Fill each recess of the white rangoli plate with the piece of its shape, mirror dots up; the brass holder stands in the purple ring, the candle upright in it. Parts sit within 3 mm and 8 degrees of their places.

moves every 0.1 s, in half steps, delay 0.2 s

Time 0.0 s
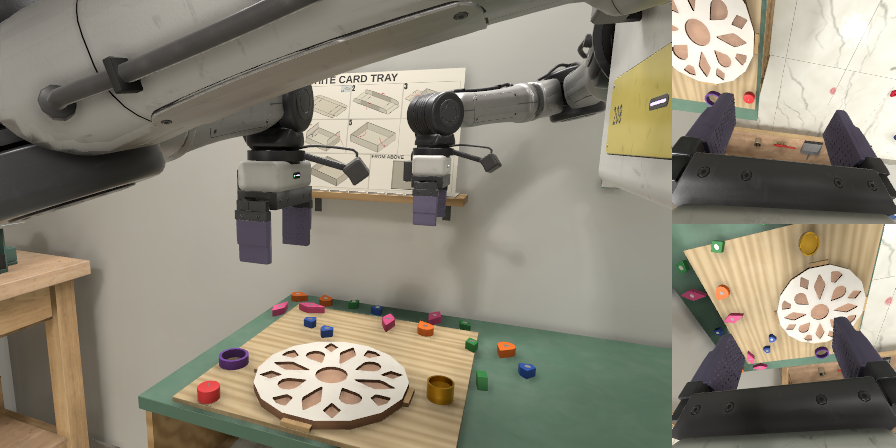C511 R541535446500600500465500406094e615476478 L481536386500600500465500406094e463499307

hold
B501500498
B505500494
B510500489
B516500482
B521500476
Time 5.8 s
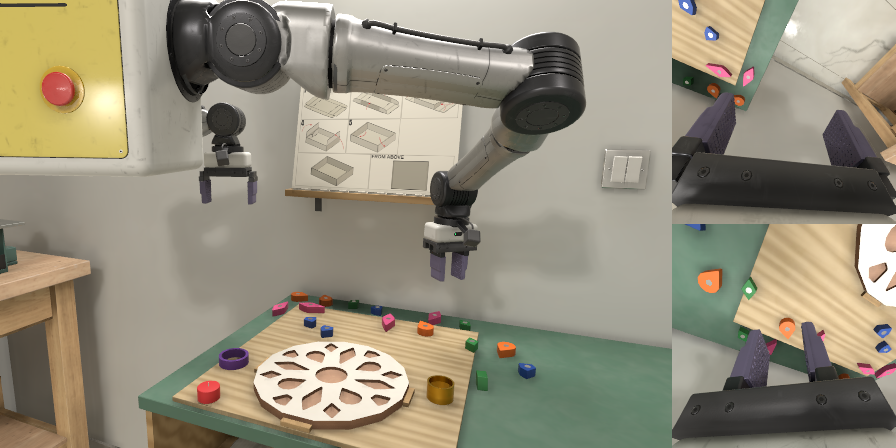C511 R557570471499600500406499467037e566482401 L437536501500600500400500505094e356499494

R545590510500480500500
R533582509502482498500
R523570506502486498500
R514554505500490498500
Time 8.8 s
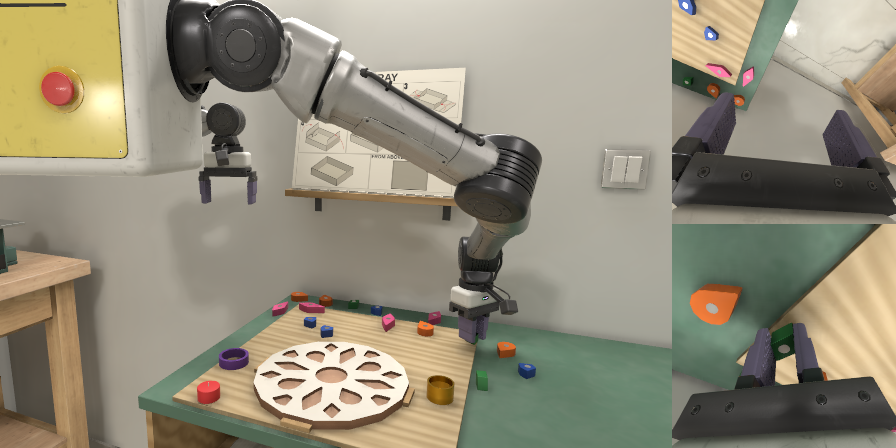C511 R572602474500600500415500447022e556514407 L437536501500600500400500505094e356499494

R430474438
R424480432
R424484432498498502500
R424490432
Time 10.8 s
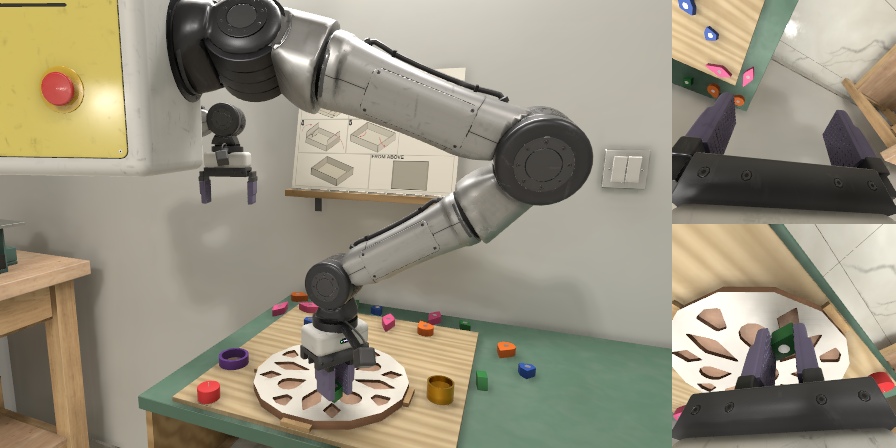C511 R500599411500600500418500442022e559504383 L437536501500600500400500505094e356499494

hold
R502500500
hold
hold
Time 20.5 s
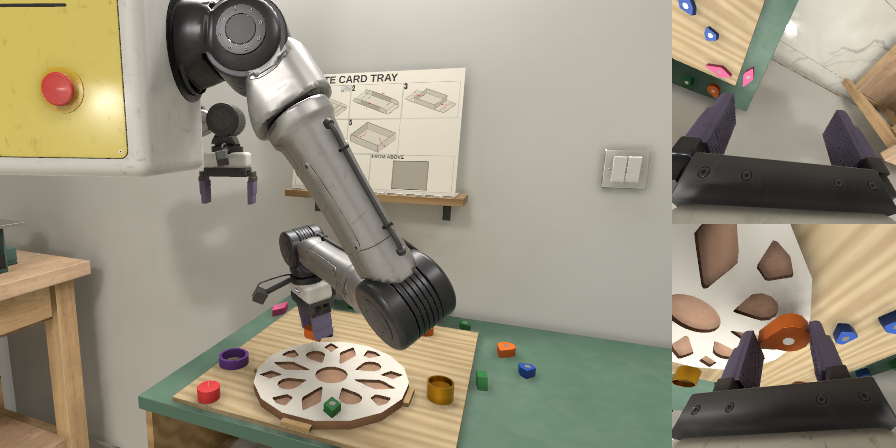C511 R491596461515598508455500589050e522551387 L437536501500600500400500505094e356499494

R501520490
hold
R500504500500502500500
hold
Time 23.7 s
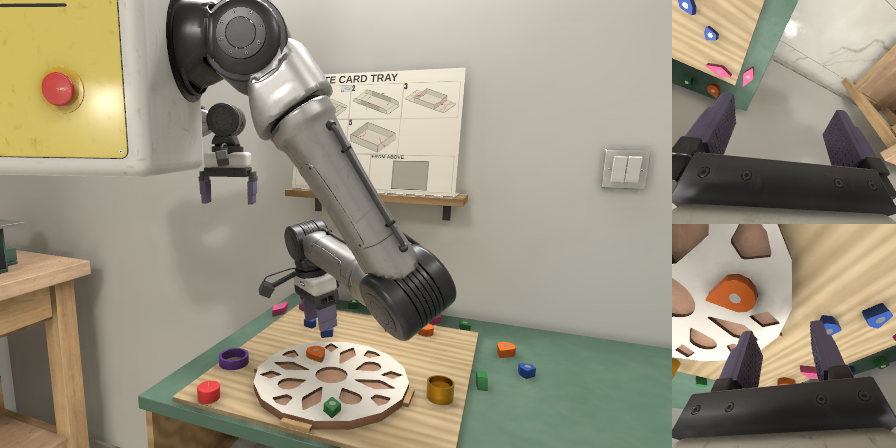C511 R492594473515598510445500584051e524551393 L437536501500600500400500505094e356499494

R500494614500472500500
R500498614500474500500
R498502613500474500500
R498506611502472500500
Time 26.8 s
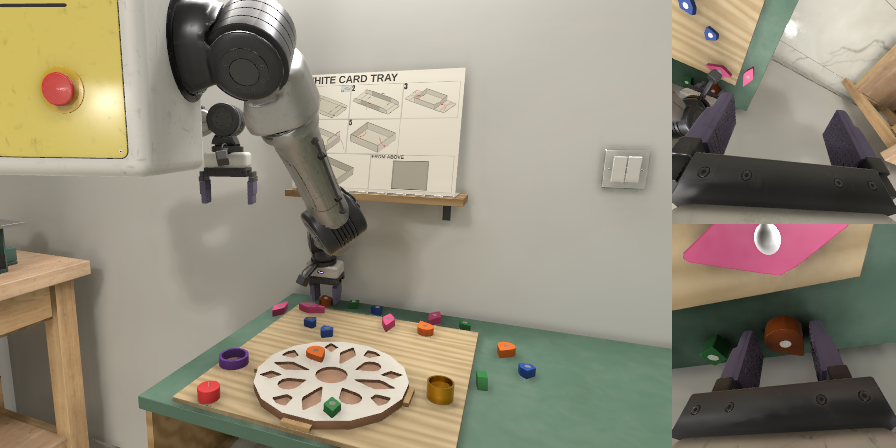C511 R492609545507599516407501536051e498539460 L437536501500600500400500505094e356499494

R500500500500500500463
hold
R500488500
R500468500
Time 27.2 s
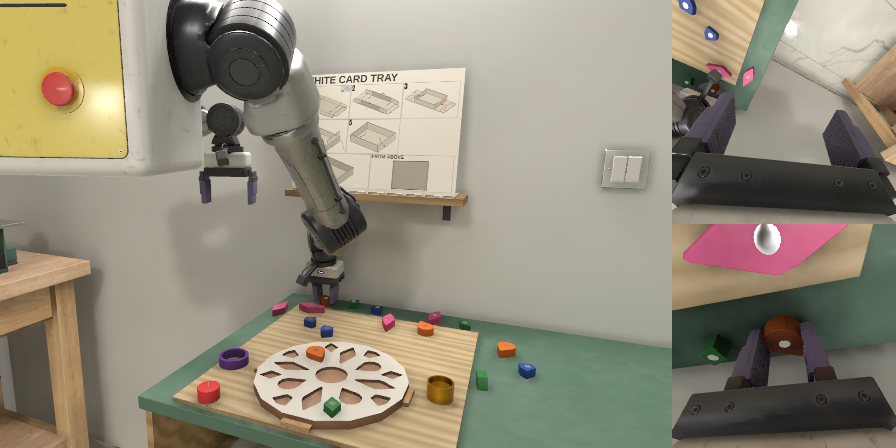C511 R492609545507599516407501536036e498539460 L437536501500600500400500505094e356499494

R501456486500504500500
R498458460500514500500e546516456
R496466428500524500500
R492470406500532500500
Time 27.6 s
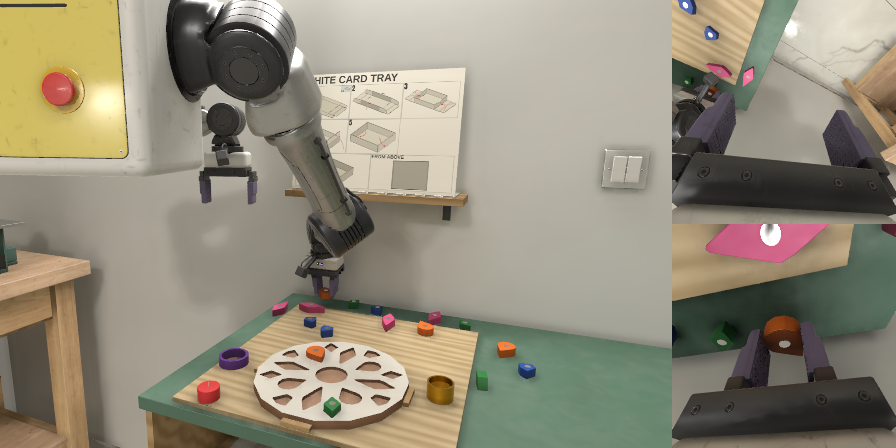C511 R492602543507598516407501538036e501540458 L437536501500600500400500505094e356499494

R491476396498534502500
R490482392498536500500
R490486390498536500500
R490488390500536500500
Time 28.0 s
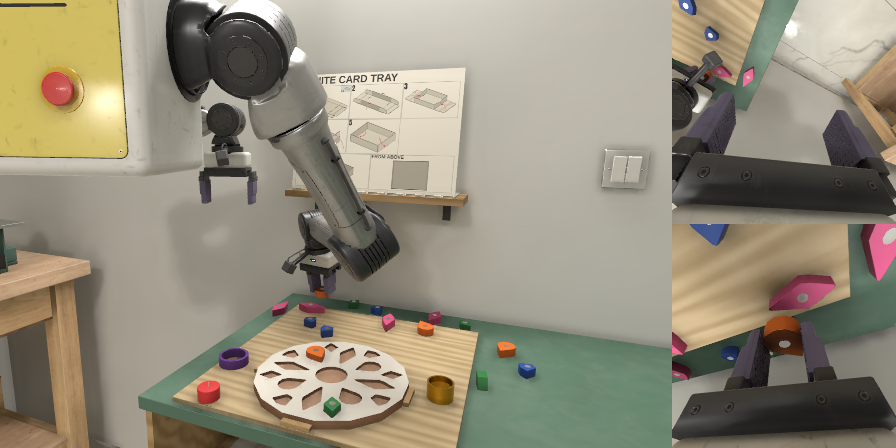C511 R490596523510598514418500558036e511546442 L437536501500600500400500505094e356499494

R492492390500536500500
R492494390498536500500e515518414
R490498390498534500500
R490498390498534500500
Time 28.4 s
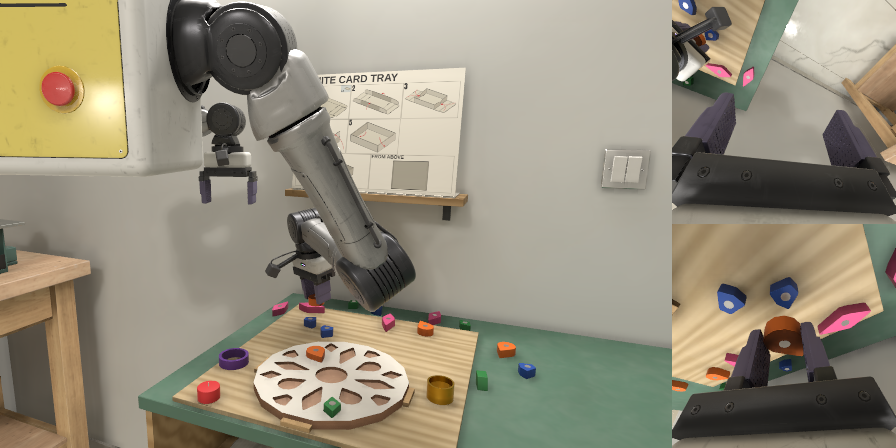C511 R488593500514598512436500577036e515552423 L437536501500600500400500505094e356499494

R490500388498536500500
R490502388500536500500
R490504390500536500500e494502404
R490506390498536500500e494498404
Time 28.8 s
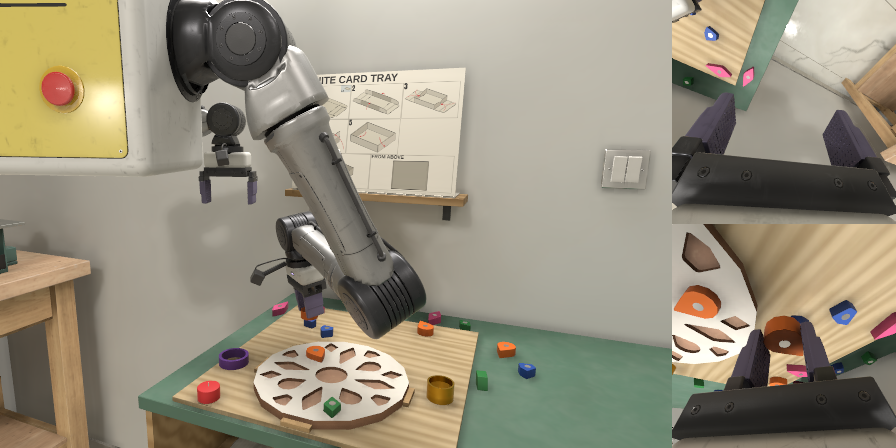C511 R486592480515599508455500589036e516555404 L437536501500600500400500505094e356499494

R490508392498534500500e487494403
R489510393500534500500e483488399
R489514397500534498500e481482399
R491516402500532498500e480478405
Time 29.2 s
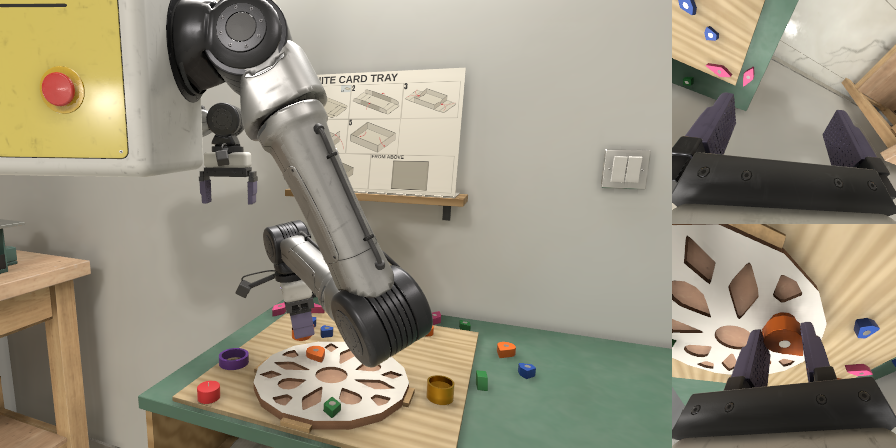C511 R483594453517599503483500599036e514555383 L437536501500600500400500505094e356499494

R492518414500528500500e481476417
R494518432500522500500
R496520456500516500500
R498520480
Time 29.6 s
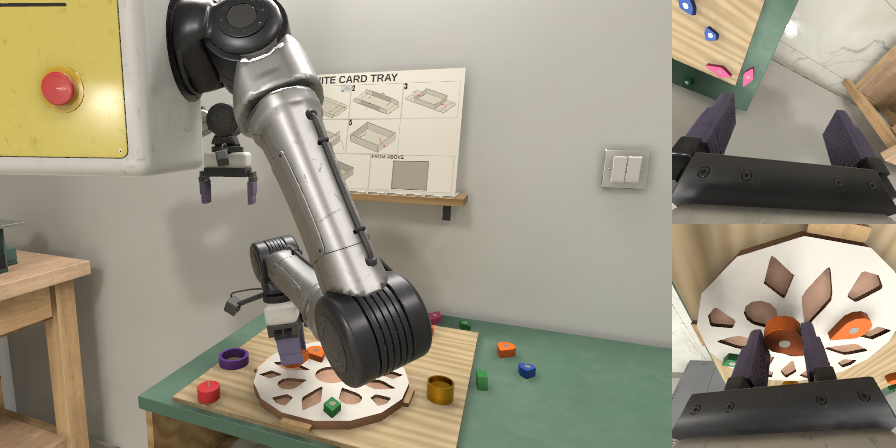C511 R481597433517598499506500600036e510550363 L437536501500600500400500505094e356499494

R497516494
hold
R500502500
hold
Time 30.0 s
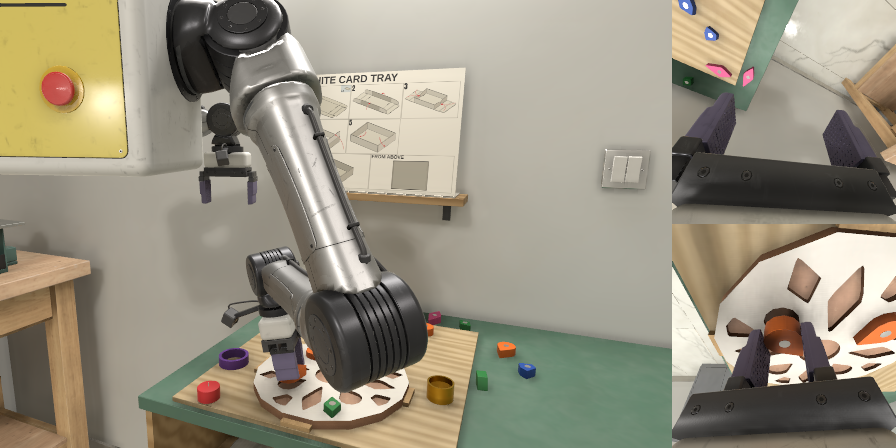C511 R481601429517598498511500599036e508548356 L437536501500600500400500505094e356499494

hold
R500502500
R498506500
R498510498500498500500
R500510500
R502508500
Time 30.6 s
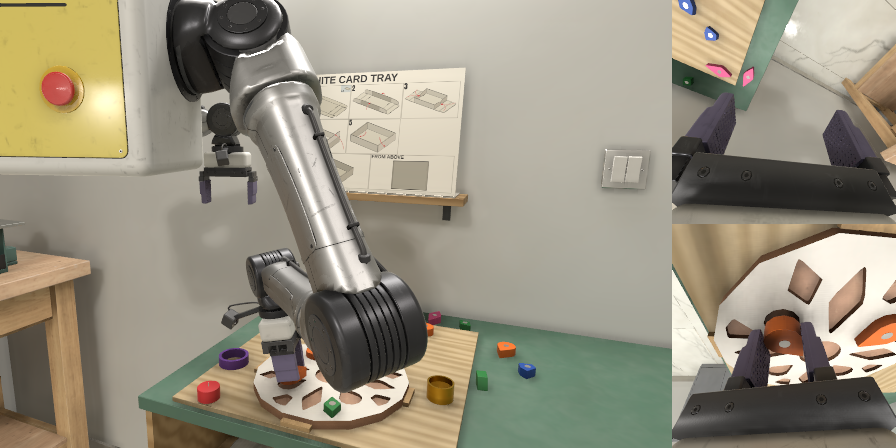C511 R481601429517598498510500599036e507549356 L437536501500600500400500505094e356499494

R500508500
R500508500
R500508500
R500506500
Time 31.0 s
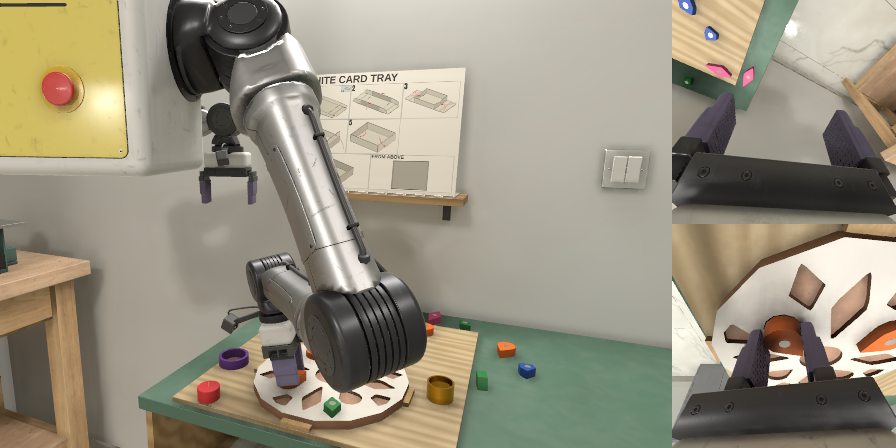C511 R481603429517598498510500600036e507549356 L437536501500600500400500505094e356499494

hold
hold
R500502500500500500510
R500502500500500500506
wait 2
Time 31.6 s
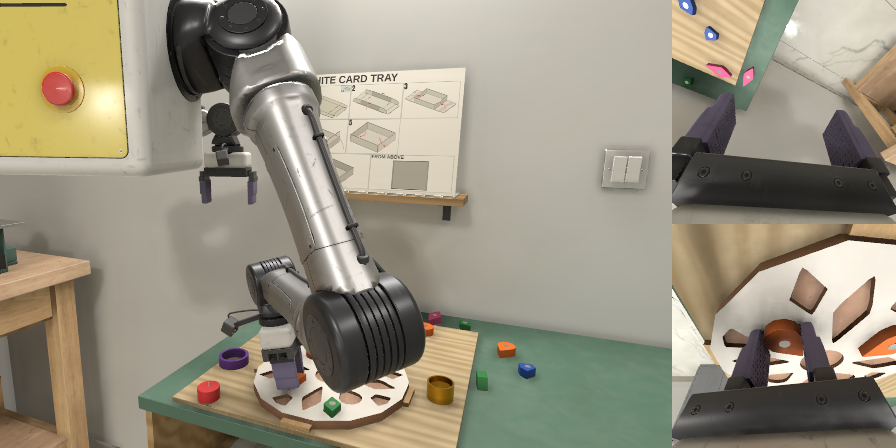C511 R481605429517598499509500600036e507549356 L437536501500600500400500505094e356499494

R500500500
hold
hold
hold
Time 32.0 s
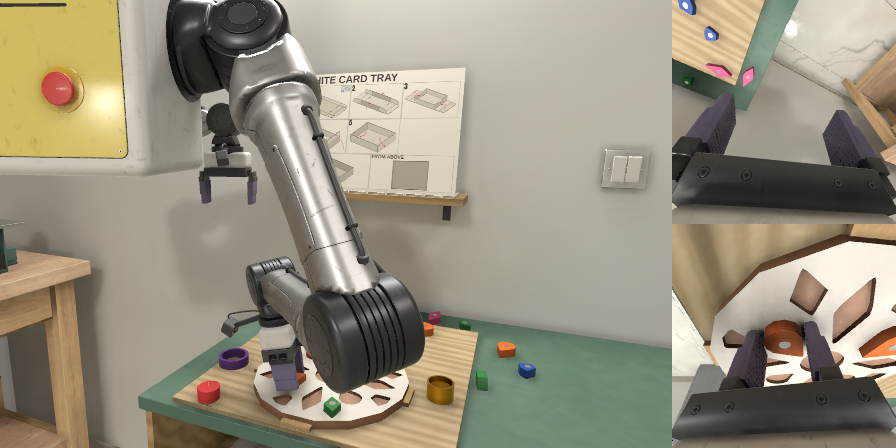C511 R481605429517598499509500600042e507549356 L437536501500600500400500505094e356499494

R500490500
R500472500
R513462511500494502500e523494510
R535464529500484502500e547490528
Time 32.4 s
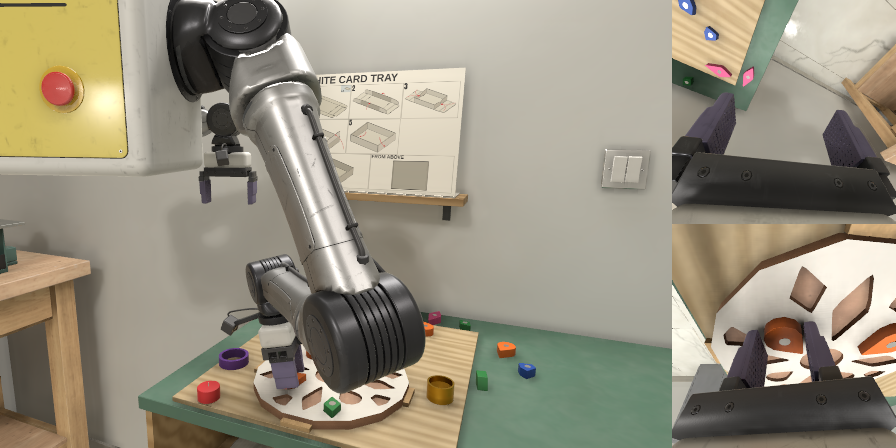C511 R481603429517598498510500600042e507549356 L437536501500600500400500505094e356499494

R559470549500474502496e566486542
R574476560498466504500
R582482565498464504500
R584486569498464504500
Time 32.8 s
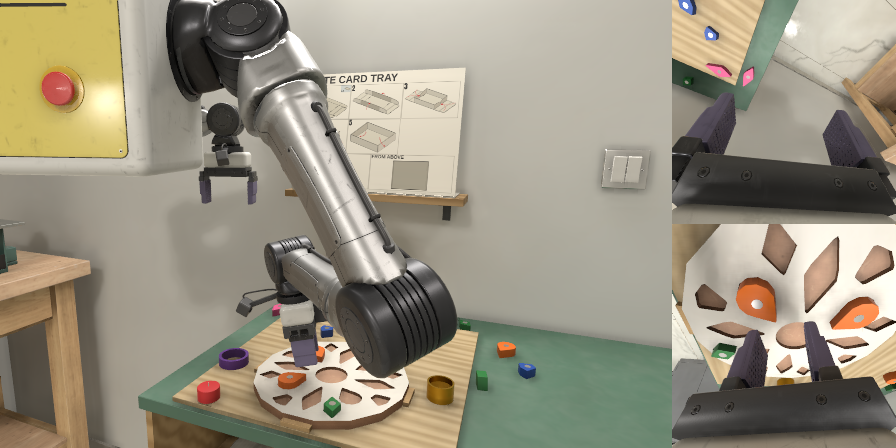C511 R489596436516599501495500600042e516547361 L437536501500600500400500505094e356499494

R584488569498462504500
R584490569498462504500
R586494567498462504500e563456553
R584496567500464504500e557456553
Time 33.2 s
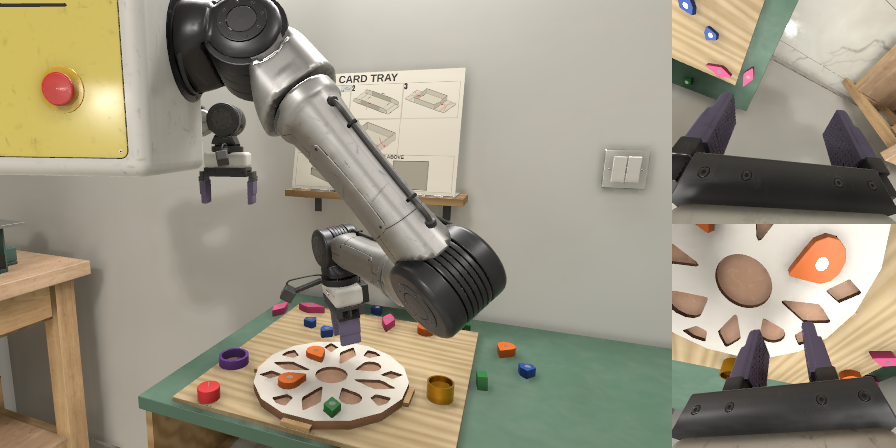C511 R508593451512599503468501595038e532540373 L437536501500600500400500505094e356499494

R584498567498464504500
R584500567498462504500
R584502569498462504500
R584504569498462502500
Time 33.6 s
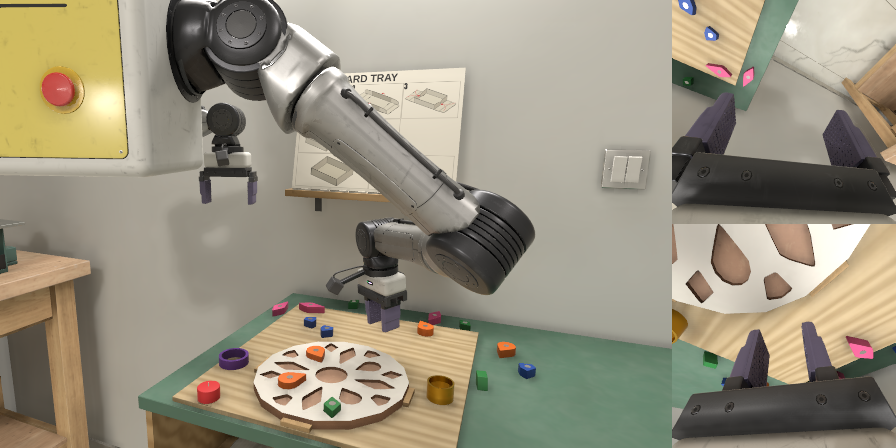C511 R526592465507600505443500582038e544531384 L437536501500600500400500505094e356499494

R584506567498462502500
R584508567496462502500
R584510565496464502500
R582512567498462502500
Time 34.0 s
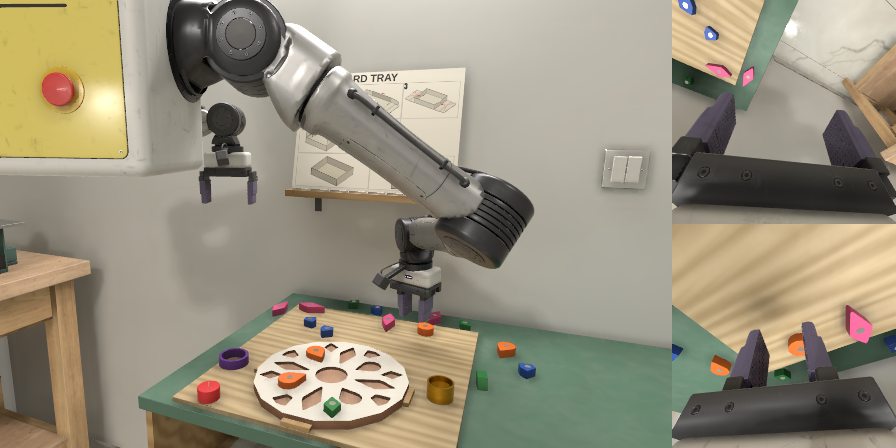C511 R544594479504600504422500563038e549527397 L437536501500600500400500505094e356499494

R582518565496462500500
R582522565496462500500
R574524560496466500500
R563528549498470500500
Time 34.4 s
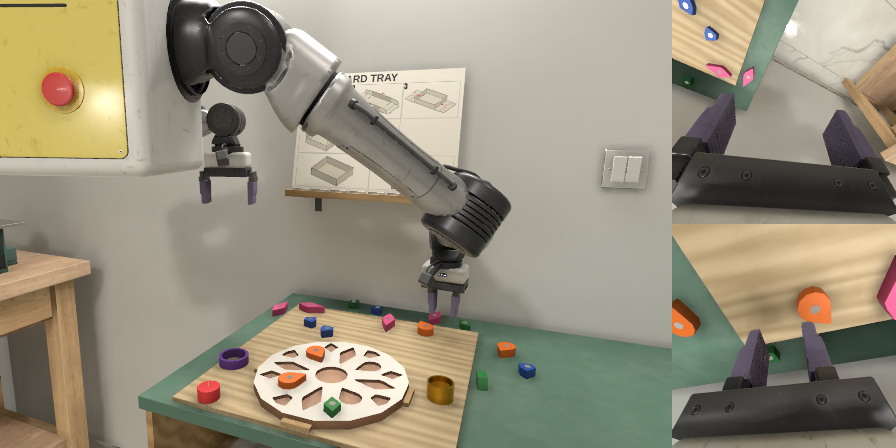C511 R563597493501600502408500539038e547527413 L437536501500600500400500505094e356499494

R545528536498476498500
R530524525498484498500
R518518517498490498500
hold
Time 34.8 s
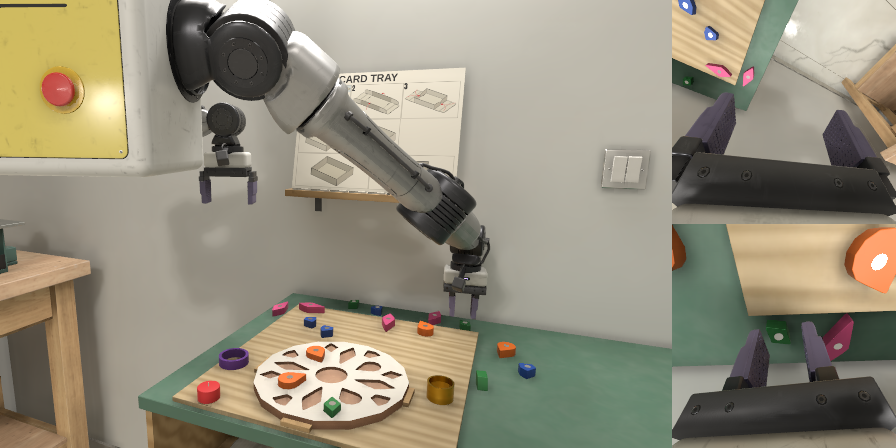C511 R574602502499600501402499521038e541527433 L437536501500600500400500505094e356499494

R500504500500498498500
hold
hold
R503504508510500499496
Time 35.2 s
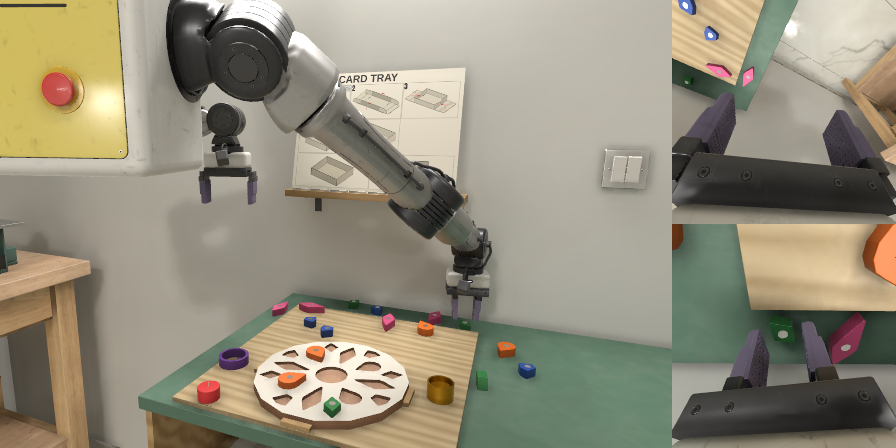C511 R577604504500600500401500517038e538526440 L437536501500600500400500505094e356499494

R505508514520498496500
R505510514524498496500
R503510514522498496500
R503516510514498499500
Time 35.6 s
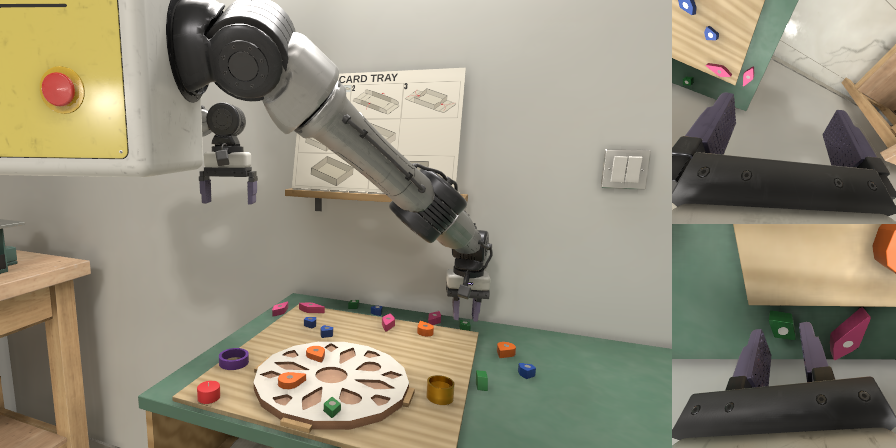C511 R577605506501600507401500516033e538527438 L437536501500600500400500505094e356499494

R500520504
R500518500
R500512500
hold
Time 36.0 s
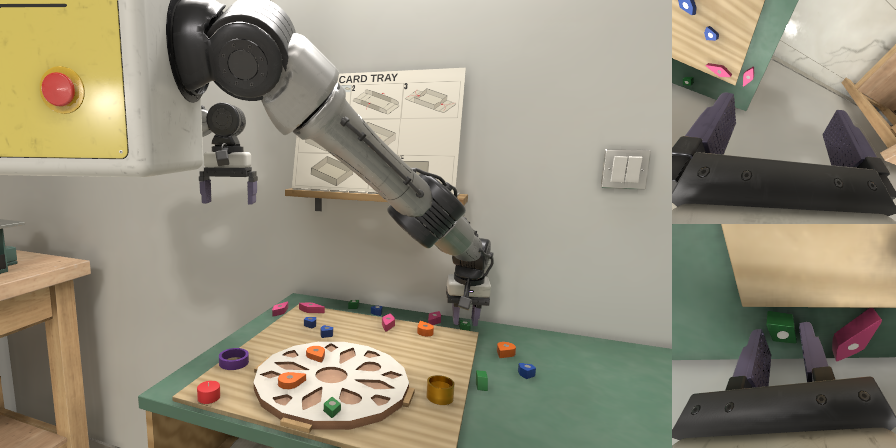C511 R578608508502598517401500515034e537529436 L437536501500600500400500505094e356499494

hold
hold
R500500500500500500467
R500500500
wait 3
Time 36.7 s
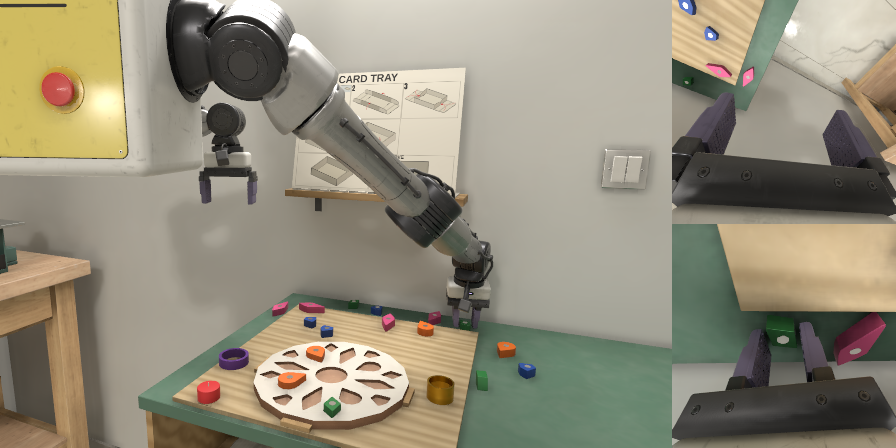C511 R578609508503598517401500515034e536529438 L437536501500600500400500505094e356499494

hold
hold
hold
R500488500
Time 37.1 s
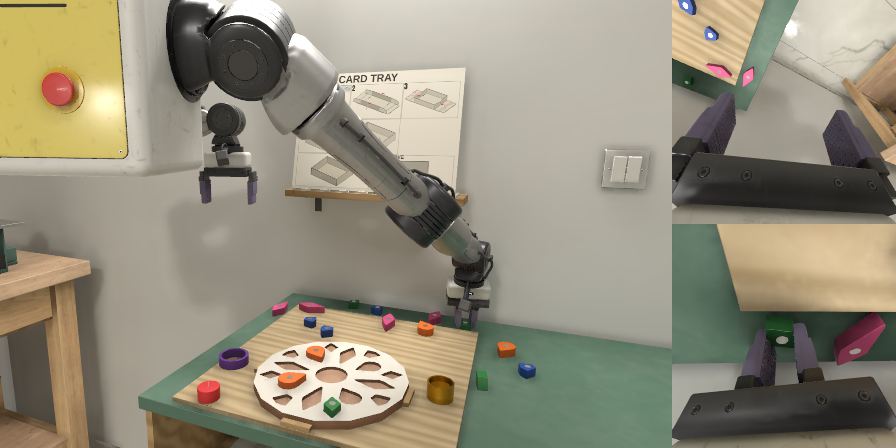C511 R578609508503598517401500515022e536529438 L437536501500600500400500505094e356499494

R500468500
R491454493500502500500
R468454483500506500500
R443460469500510500500
